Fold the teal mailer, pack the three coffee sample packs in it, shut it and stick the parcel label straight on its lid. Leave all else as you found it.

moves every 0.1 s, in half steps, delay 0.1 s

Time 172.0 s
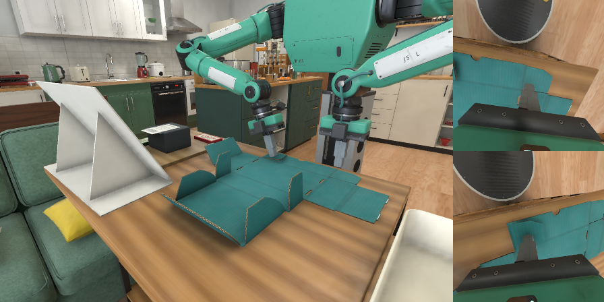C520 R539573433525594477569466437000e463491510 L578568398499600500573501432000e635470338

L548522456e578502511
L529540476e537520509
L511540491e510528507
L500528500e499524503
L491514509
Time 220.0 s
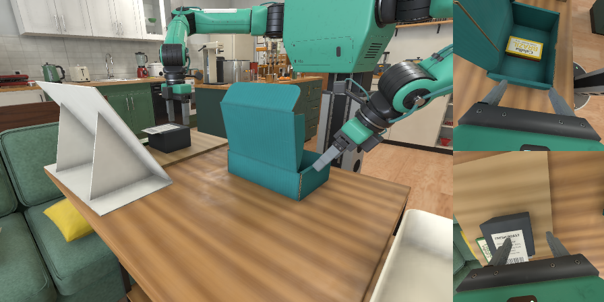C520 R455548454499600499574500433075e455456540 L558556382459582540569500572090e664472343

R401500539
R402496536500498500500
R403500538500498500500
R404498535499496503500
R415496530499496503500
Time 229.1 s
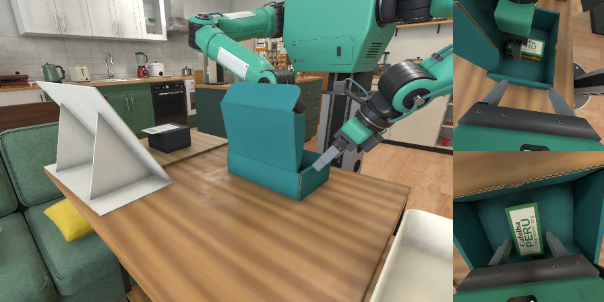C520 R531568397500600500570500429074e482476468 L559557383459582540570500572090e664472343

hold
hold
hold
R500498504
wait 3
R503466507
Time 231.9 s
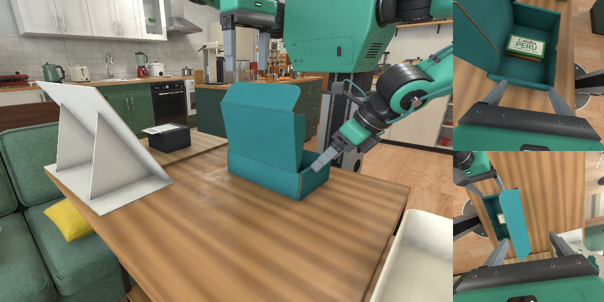C520 R511504380501600501428501431088e481441470 L557558383459582540570500572090e663472342

R446528450 L496520502
R457538460 L499522503
R470542472
R483528486
hold
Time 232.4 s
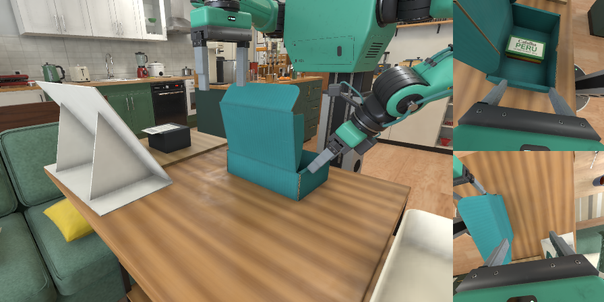C520 R500513369501600500428501430088e487448462 L556558383459581542570499572090e661473342

hold
hold
R524502529e486486513
R552506555
R564506567
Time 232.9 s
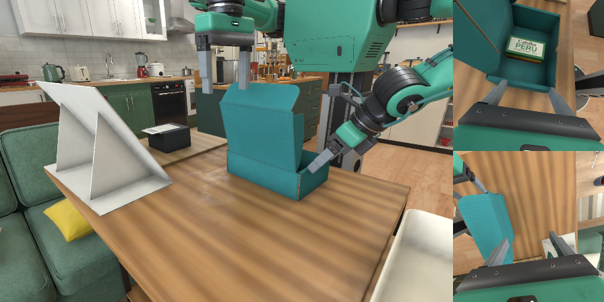C520 R504513372500600500429500430088e486448463 L556558383459581542570498572090e661473342

R568510570
R568518568
R568532566
R563548561
R560560558
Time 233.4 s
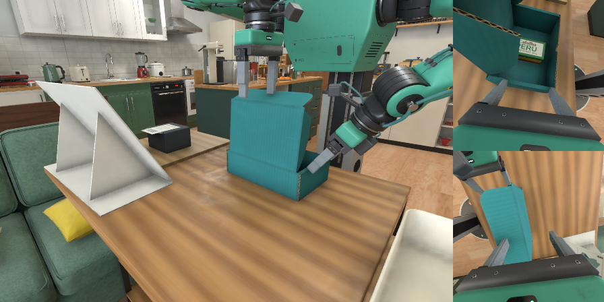C520 R522519390500600500429500430088e478445471 L556558383459581542570498572090e660473342

R549568548
R538570540
R527570530
R518566520
R510560513
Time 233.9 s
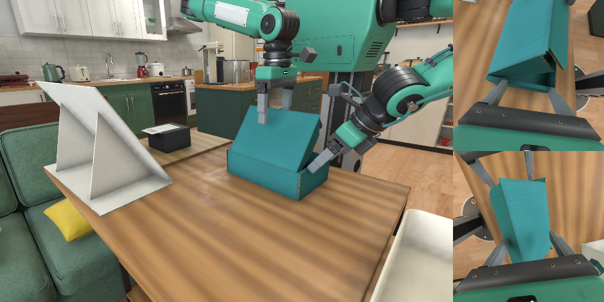C520 R533537401501600500428501430089e477453472 L556558383459581542570499572090e660473342

R503556507
R500548504
R499542503
R499534503e506514493
R500526504e506504493
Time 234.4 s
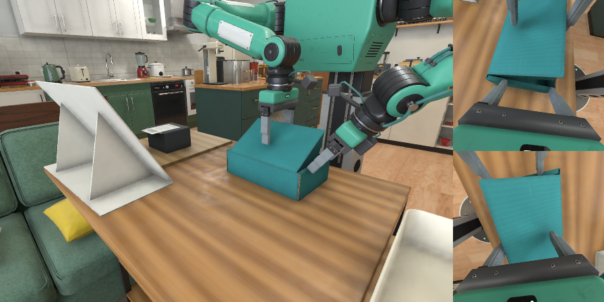C520 R535551404501600501429502430089e478462470 L556558383459581542570499572090e660473342

R506520508e505508496
R510518513e505512496
R515524517e505514496
R518528520
R519530522
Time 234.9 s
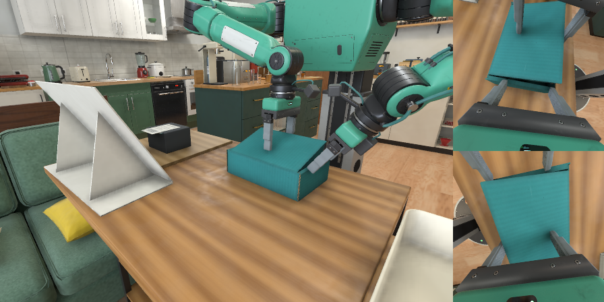C520 R537555406498600498428497430091e479463469 L556558383459581542570499572090e660473342

R518530520
R509518511
hold
hold
R487470515
R469434523
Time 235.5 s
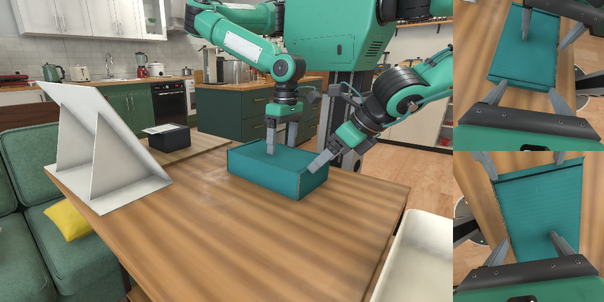C520 R539559408498600498428497430089e479465469 L556558383459581542570498572090e660473342

R445416525505500496500
R430420530507500492479
R416432532511500491500
R408446534514498487500
R401460534514498487500
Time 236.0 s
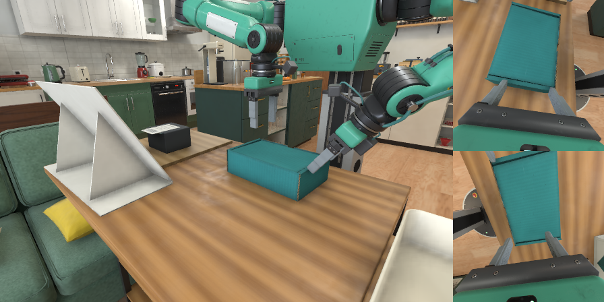C520 R524540415504600504429505430067e469454484 L556558383459581542570498572090e660473342

R397470534514500487500
R395476535514500487500
R397478534514498487500 L500518500
R397482534514498487500 L498504496
R395486535514500487500e490502531 L496488491494500501500
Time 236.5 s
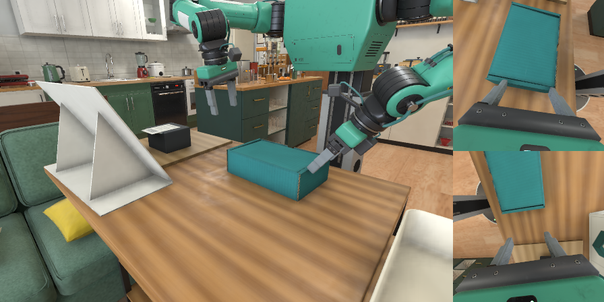C520 R496532424516597516431523431067e461453501 L556558383459581542570498572090e660473342

R397490534514500487500e494504520 L491468489492510502500
R396492537513500490500e496506511 L486454493491520500500
R397498539513498490500 L478454499488534499500
R396504537512498488500 L468460506487544500460
R393508536514500487500 L457470511485548500460
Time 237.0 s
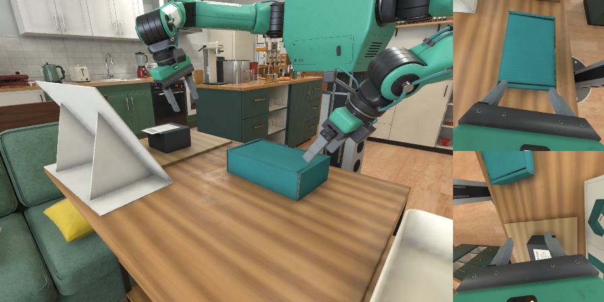C520 R467529432527592529436540434067e459454507 L553550381465584542580503560090e657470341

R395510535514500487500 L454480515485548500460
R398516536514498487500 L453486517485548500469e405492491
R404520535513498490500 L454488519485548500500
R422530531513498490500 L454490519485548500500
R446536527513498490500 L455490521485546500500
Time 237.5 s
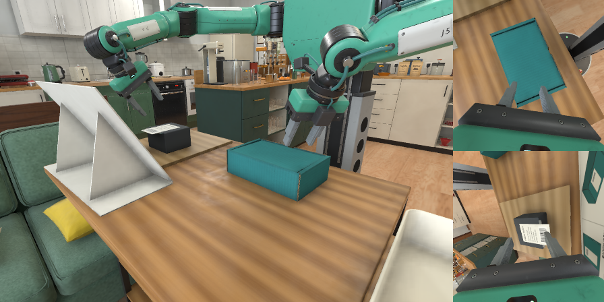C520 R438533441539583540442556440067e461462499 L540545384484590541598509518039e635469338

R474526516 L454488519485546500500
L454488519485548500500
R503500503 L455490521485548500500
L453490522484548499500e404486522
L456490518484548499500e414484524
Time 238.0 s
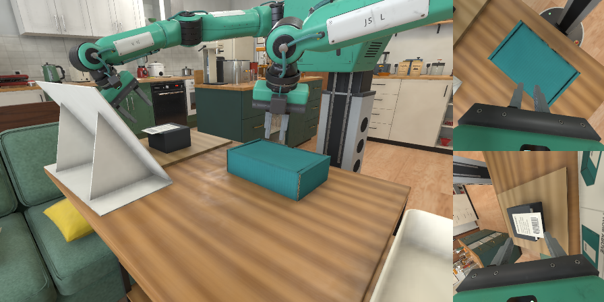C520 R431538444543579544446562443067e466470489 L527542389501595532596508472022e612467340

R503500503 L461490516485548500500e426488525
L468492512485548500500e433488526
L475494512485546500500e437490527
L484496509489530501500e462494518
Le485498507
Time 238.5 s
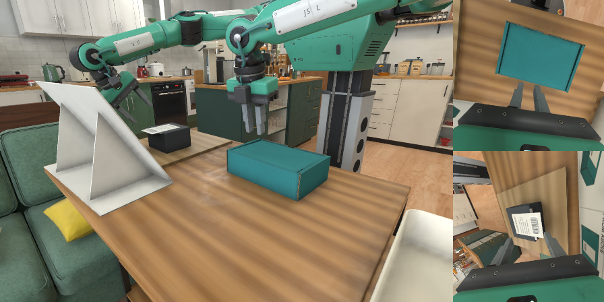C520 R431538444542579545446561443067e467470489 L517541393512598514573501432022e592463346

hold
hold
L502496499
hold
R506498504
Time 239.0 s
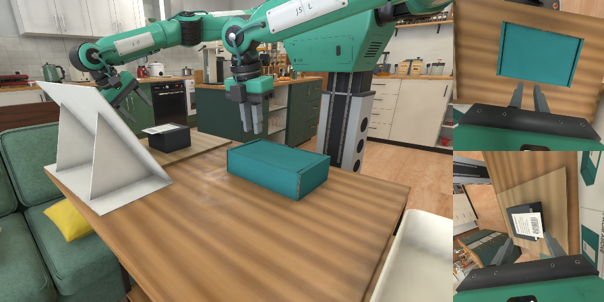C520 R431538444542579545446561443067e466470489 L516540393513598512570500429022e591462347

R508498503
R508498503 L504500500
hold
R504498505 L503498501
hold
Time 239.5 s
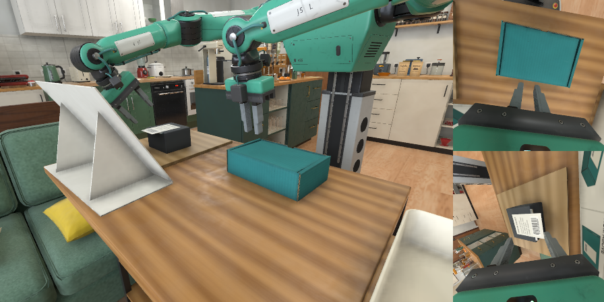C520 R431538444542579545446561443067e466470490 L516540393513598512570500429022e591462347

R507510506
R514542511
R521568517
R523566522
R523544520500500500460
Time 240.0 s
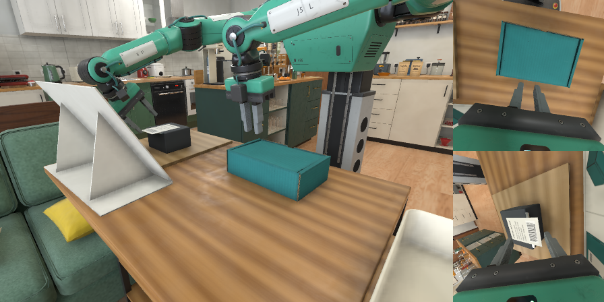C520 R435551447542579545446562443067e465475493 L516540393513598512570500429022e591462347

R510510508500500500460
R499490498500500500460
R498488496500500500460
R504496500500500500477
hold
